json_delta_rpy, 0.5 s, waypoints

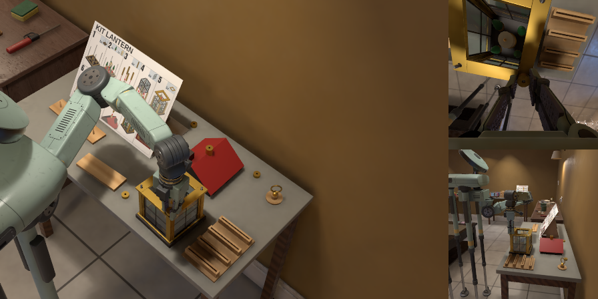R 453 -281 177, 0 0 -100, 1 -100 0, 22. Base. Camera -303 -812 1504, 59 30 -75, 54 -84 8

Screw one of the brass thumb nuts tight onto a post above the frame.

{"arm": {"position": {"x": 0.3, "y": -0.4, "z": -0.1}, "rotation": {"roll": 0.0, "pitch": 0.2, "yaw": -60.8}, "grip": 0.11}}
